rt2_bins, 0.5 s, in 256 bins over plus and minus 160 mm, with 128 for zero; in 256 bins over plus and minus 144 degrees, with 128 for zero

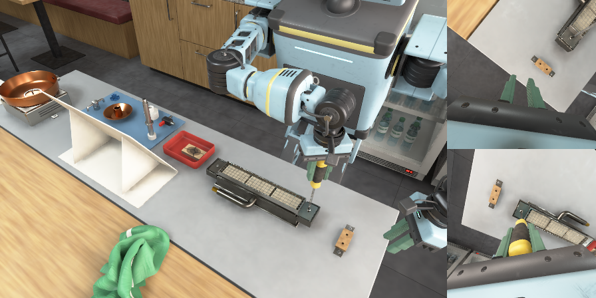R 405 129 199, 0 0 -100, 64 -77 0, 29. L 459 342 151, 16 -34 -93, -90 -44 1, 24. Base. Camera 1005 264 802, -60 -44 -67, -58 82 -1

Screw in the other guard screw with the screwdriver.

0 127 129 128 128 128 73 254 128 128 128 128 128 128 200 128 128 128
